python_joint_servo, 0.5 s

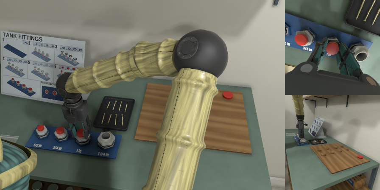R joints 133 13 54 113 -54 -57 75, 598 79 68, 0 0 -100, -1 -100 0, 36. Torso joints 506. Base. Camera -39 -262 869, 73 11 -67, 14 -99 -1
arm.servo_j([2.327, 0.234, 0.935, 1.968, -0.940, -1.002, 1.308])
arm.gripper.move(0.036)
torso.move(0.506)
base.move(0.000, 0.000, 0.000)

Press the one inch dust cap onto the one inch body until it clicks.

arm.servo_j([2.312, 0.222, 0.917, 1.970, -0.954, -0.979, 1.314])
arm.gripper.move(0.027)
torso.move(0.504)
